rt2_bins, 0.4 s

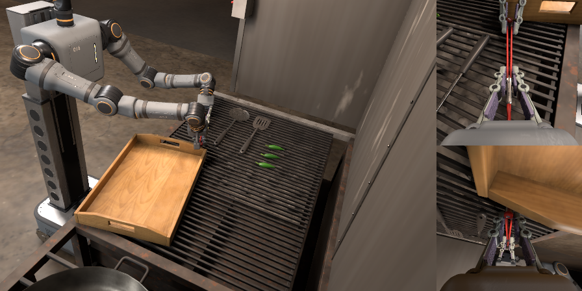R 636 78 26, -5 47 -88, -92 -36 -14, 16. L 587 206 22, 32 -74 -59, -92 -38 -2, 10. Camera 1083 -987 869, -26 76 -59, 91 40 11

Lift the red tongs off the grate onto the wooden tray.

0 128 129 160 129 128 129 254 128 129 160 128 128 128 241
